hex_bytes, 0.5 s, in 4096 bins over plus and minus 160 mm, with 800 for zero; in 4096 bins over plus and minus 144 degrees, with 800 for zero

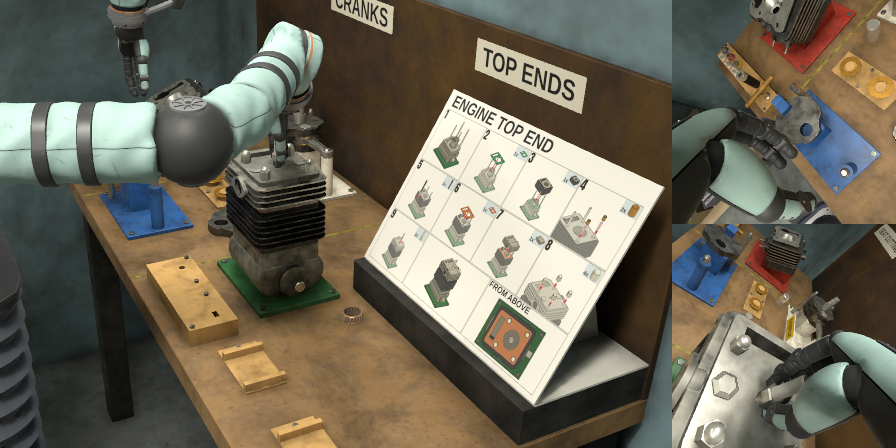R -77 466 1192, 1 100 -2, -11 2 99, 8, tips 12 30 103, 20 53 106, 5 49 104. L -329 429 1402, 19 91 -38, 42 -42 -80, 32, tips 13 -16 105, 20 -61 105, 5 -62 105. Base. Camera 1477, 1 44 90, 100 -2 0

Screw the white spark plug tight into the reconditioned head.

8008028057FF806B52FEA80380D7FE7FA7CD7EE8007EC7FC803800801800800800989800800800800800800800800800800800800
